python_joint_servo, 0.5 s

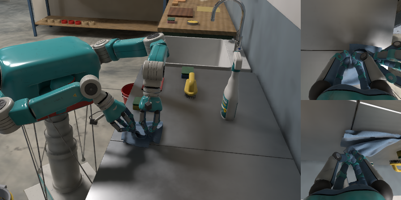R joints 92 21 -54 76 70 -70 -30, 575 91 56, 38 49 -78, -28 87 41, 0, tips 0 -3 120, 10 0 128, 0 6 124, -4 0 126. L joints 107 47 -85 71 -71 70 -44, 620 134 56, 24 -26 -94, -2 -97 26, 4, tips 0 7 124, 8 0 125, 0 -10 122, -8 0 122. Torso joints 296. Camera 1265 -362 653, -68 53 -50, 60 80 2
right.servo_j([1.606, 0.373, -0.950, 1.331, 1.227, -1.228, -0.518])
right.gripper.move(0.000)
right.move_thumb(0.000, -0.003, 0.120)
right.move_index(0.010, 0.000, 0.128)
right.move_middle(0.000, 0.006, 0.124)
right.move_ring(-0.004, 0.000, 0.126)
left.servo_j([1.862, 0.820, -1.488, 1.239, -1.242, 1.226, -0.765])
left.gripper.move(0.004)
left.move_thumb(0.000, 0.007, 0.124)
left.move_index(0.008, 0.000, 0.125)
left.move_middle(0.000, -0.010, 0.122)
left.move_ring(-0.008, 0.000, 0.122)
torso.move(0.296)

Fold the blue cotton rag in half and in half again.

right.servo_j([1.739, 0.366, -0.880, 1.297, 1.298, -1.340, -0.498])
right.move_thumb(0.000, 0.024, 0.096)
right.move_index(-0.044, 0.000, 0.071)
right.move_middle(0.000, -0.034, 0.076)
right.move_ring(0.042, 0.000, 0.073)
left.servo_j([1.970, 0.868, -1.434, 1.213, -1.185, 1.375, -0.777])
left.gripper.move(0.000)
left.move_thumb(0.000, -0.027, 0.093)
left.move_index(-0.034, 0.000, 0.075)
left.move_middle(0.000, 0.030, 0.080)
left.move_ring(0.033, 0.000, 0.078)
